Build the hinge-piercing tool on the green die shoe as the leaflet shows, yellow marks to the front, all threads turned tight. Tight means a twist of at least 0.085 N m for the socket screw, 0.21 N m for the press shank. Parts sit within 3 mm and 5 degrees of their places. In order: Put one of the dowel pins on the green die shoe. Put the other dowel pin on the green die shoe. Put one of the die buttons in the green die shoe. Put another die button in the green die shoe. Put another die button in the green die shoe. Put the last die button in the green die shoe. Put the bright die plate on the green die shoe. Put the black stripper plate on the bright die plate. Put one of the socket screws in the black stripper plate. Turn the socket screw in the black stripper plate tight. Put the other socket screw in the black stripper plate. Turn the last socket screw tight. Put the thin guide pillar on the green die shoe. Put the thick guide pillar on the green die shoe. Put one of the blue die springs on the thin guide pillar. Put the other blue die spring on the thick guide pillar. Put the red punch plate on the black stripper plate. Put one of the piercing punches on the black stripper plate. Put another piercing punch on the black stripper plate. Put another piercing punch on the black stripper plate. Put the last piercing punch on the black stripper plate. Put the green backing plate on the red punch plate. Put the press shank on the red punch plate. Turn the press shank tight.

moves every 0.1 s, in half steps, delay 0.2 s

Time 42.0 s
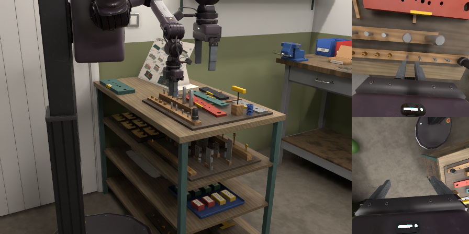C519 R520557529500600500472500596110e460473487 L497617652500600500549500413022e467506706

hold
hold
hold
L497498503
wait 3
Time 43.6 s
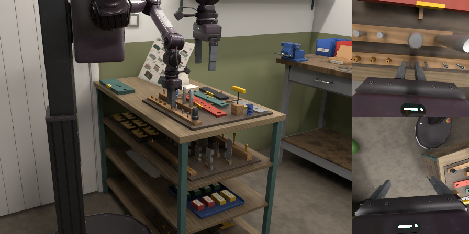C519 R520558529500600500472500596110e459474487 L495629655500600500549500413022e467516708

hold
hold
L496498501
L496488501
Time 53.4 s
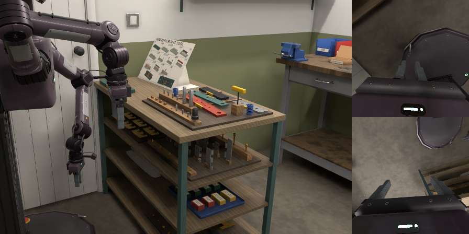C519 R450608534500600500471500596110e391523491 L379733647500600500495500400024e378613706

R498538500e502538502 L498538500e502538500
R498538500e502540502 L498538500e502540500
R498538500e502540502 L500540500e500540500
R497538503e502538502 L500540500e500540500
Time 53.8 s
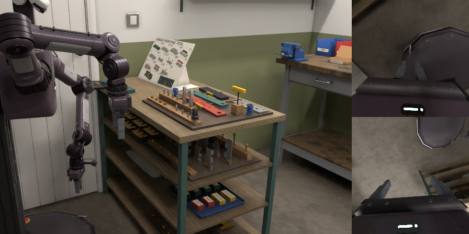C519 R450617534500600500471500596110e391532491 L379742647500600500495500400024e378622706

R496540501e504540501 L500540500e500540500
R498538500e502538502 L498538500e500538500
R498536500e502538502 L498538500e500538500
R498536500e502538502 L500538500e500538500
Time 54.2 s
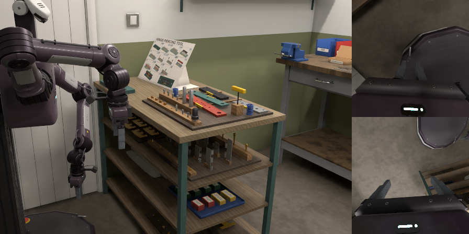C519 R450626534500600500471500596110e391541491 L379751647500600500495500400024e378631706

R498536500e502538502 L500538502e500538500
R498536500e502538502 L498538500e500538502
R498536500e500538502 L498536500e500538502
R498532500e501536504 L500532500e501536504
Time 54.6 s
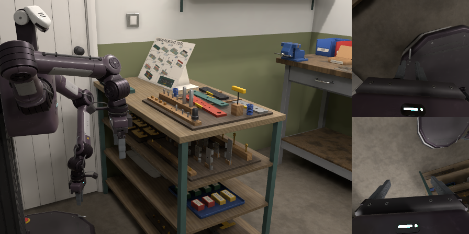C519 R450635534500600500471500596110e391550491 L379760647500600500495500400024e378639706

R496524501e499532504 L500526500e501532506
R497518503e500524502 L498520500e501524504
R498510500 L498512500e500512500
Le500504498
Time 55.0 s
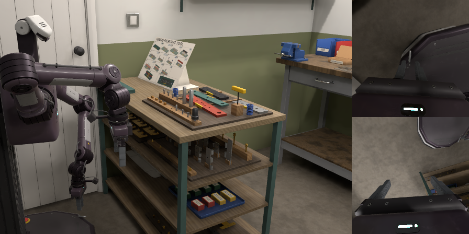C519 R450641534500600500471500596110e390557491 L380766647500600500496500400024e378646707

R498500500
hold
hold
L500514502
L503530503
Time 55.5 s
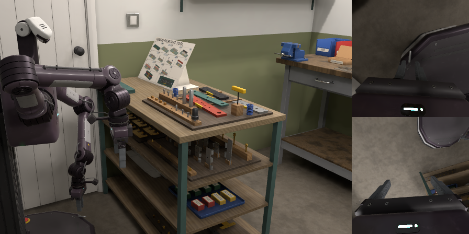C519 R450641534500600500471500596110e390557491 L379766647500600500495500400024e378647707

L503538503
L503538503498500500500
L502530500
L502520500
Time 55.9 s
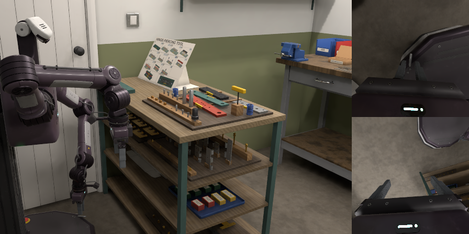C519 R450641534500600500471500596110e390557491 L380774647500600500495500400024e378650703

L500514500
L498510500
L498506500
hold
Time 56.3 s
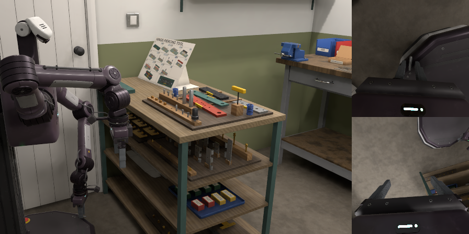C519 R450641534500600500471500596110e390557491 L380777647500600499495499400024e378652701

hold
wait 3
L502500502
hold
hold
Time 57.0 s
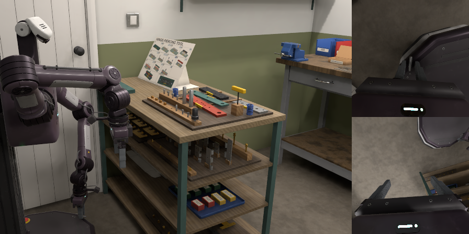C519 R450641534500600500471500596110e390557491 L380778647500600500495500400024e378652701

hold
L498500500500500500476
hold
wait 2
L500498500
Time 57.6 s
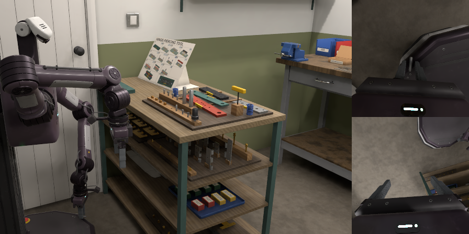C519 R450641534500600500471500596110e390557491 L380778647500600500495500400009e378652701

hold
L500496500
L500490500
L500486500
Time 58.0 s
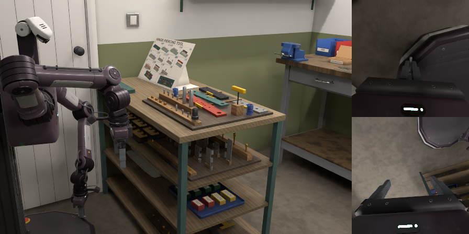C519 R450641534500600500471500596110e390557491 L380777647500600500495500400007e378652701

L500486500
L498490500
L498496500
hold
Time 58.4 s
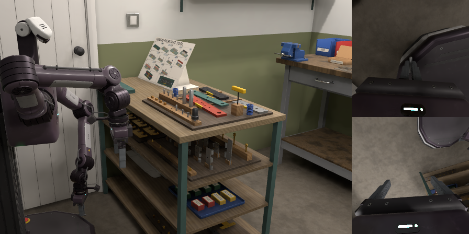C519 R450641534500600500471500596110e390557491 L381775647500600500495500400007e378650703

hold
L498498500
R498492500 L498492500
R498484500e502484502 L500484500e503486497
R498476500e504474501 L500478500e503476495
R498470500e504468501 L500472500e501470496
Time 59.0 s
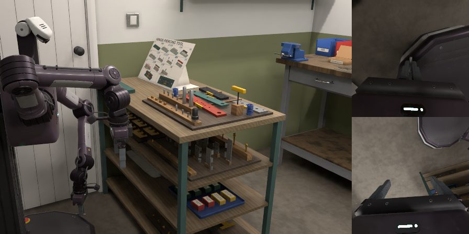C519 R450640534500600500471500596110e390556491 L380773647500600500495499400007e378649703

R496464501e502464502 L498466500e500466498
R496456501e502458502 L500456500e500460500
R498450500e500456502 L500450500e500454502
R498446500e501454504 L500448502e501454504
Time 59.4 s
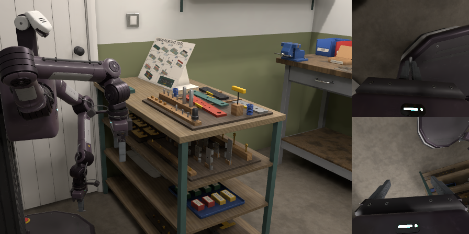C519 R450633534500600500471500596110e390548491 L380766647500600500495500400007e378641703

R498450500e501454504 L498452502e500456502
R498456500e502458502 L498458500e502460498
R498460500e504460501 L498462500e502462498
R498460500e502460502 L500460500e500462498
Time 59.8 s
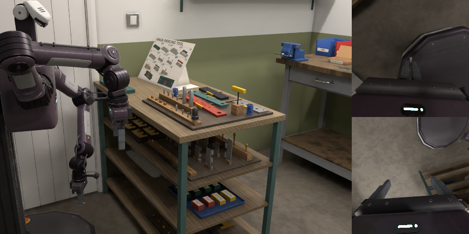C519 R450622534500600500471500596110e390538491 L380755647500600500495500400007e378631704

R498458502e502458502 L500458500e500460500
R497458503e502458502 L498460500e500462498
R496458501e502458502 L498460500e500460498
R498458500e504458501 L500460500e502460498
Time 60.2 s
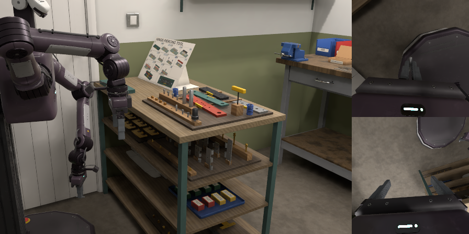C519 R450613534500600500471500596110e390529491 L381746647500600500495500400007e378622704

R498456500e502458502 L500458500e502460500
R498458500e502460502 L498458500e500460500
R496460501e502460502 L498460500e500462498
R496462501e504460501 L500462500e500462498
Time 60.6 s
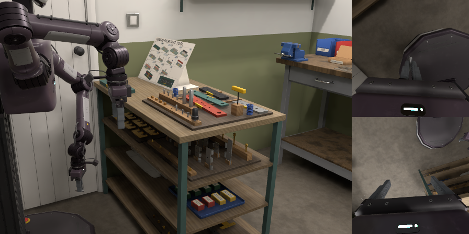C519 R450604534500600500471500596110e389520491 L381737647500600500495500400007e378613704

R498458500e502458502 L500458500e500460500
R498458500e502458502 L498458500e500460500
R498458500e504460501 L498460500e502460498
R496458501e504460501 L498460500e502460498
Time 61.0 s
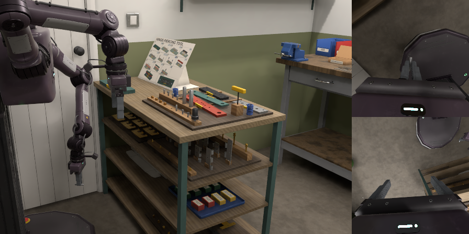C519 R450595534500600500471500596110e389511491 L381728647500600500495500400007e378604704

R496458501e502458502 L500460500e500460498
R498458500e502458502 L500458502e500460500
R498460500e504460501 L498460500e502460500
R496460501e504460501 L498462500e502462498
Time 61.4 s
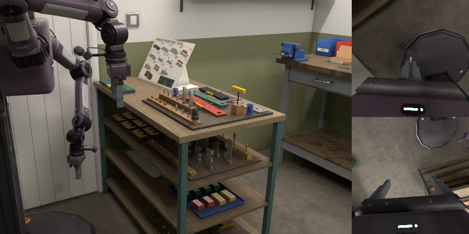C519 R450586534500600500471500596110e389502491 L381720647500600500495500400007e378595704

R496458501e502458502 L498460500e500462498
R498456500e503456503 L498456500e500458500
R498458502e504458501 L498458500e500460500
R497458503e504460501 L500460502e500460498
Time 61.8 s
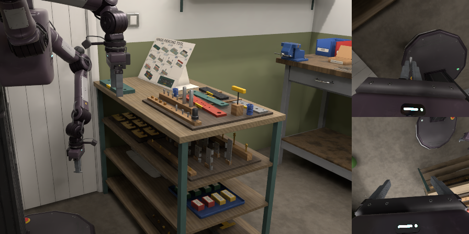C519 R450577534500600500471500596110e389493491 L381711647500600500495500400007e378586704

R496458501e502458502 L498460502e502460500
R498458500e502458502 L498458500e502460500
R498458500e502460502 L498458500e500460500
R496458501e504460501 L498460500e500462498
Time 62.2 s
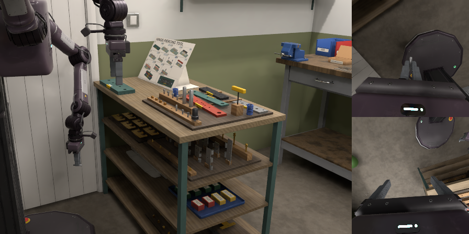C519 R450568534500600500471500596110e390484491 L381702647500600500495500400007e378577704

R496462501e504460501 L500466500e501464496
R496470501e506462501 L500472500e500466492
R498478500e508472500 L498478500e501474494
R498486500e506484501 L498486500e502484498
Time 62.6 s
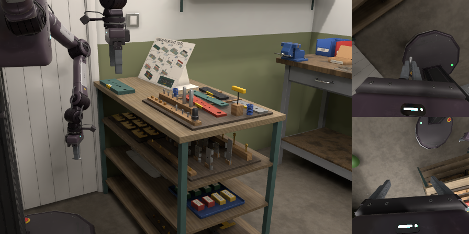C519 R450560534500600500471500596110e390475491 L381694647500600500495500400007e378569703

hold
L498496500
hold
hold
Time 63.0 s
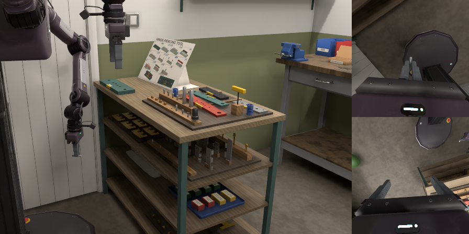C519 R450558534500600500471500596110e390474491 L381691647500600500495500400007e378567703

hold
L500486510500492500500
L502468518500482500500
L505446532500470500500
L507430541500458500500
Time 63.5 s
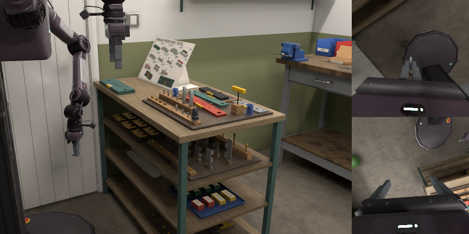C519 R450558533500600500471500596110e390474491 L381689649500600500500500400007e377565706

L507416550500450500500
L509408555502446500500
L509406555502444500500
L509406555500444500500
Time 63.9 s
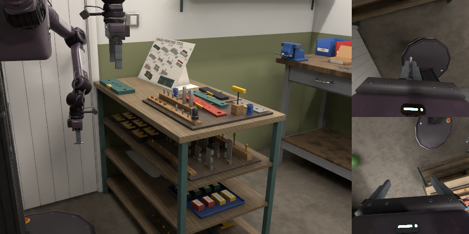C519 R450558534500600500471500596110e390474491 L383673658500600499532499405007e367554719

L509408557500444500500
L508410562500442502500
L507414568500440502500
L507420574500442502500
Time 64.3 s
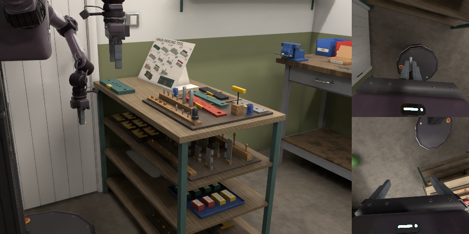C519 R450558534500600500471500596110e390474491 L385652670501600500569499427007e353540729

L504428581500444500500
L504434587500444500500
L503442592500446502500
L502448596500448502500
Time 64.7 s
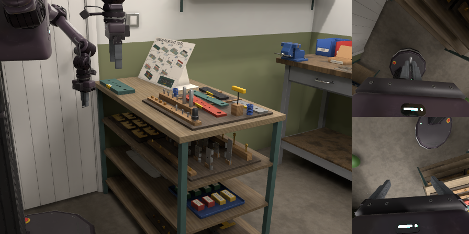C519 R450558534500600500471500596110e390474491 L387635687501600500593499464007e337527732

L502456596500452500500
L502460590500454500500
L501466576500462500500
L499472560502470500500
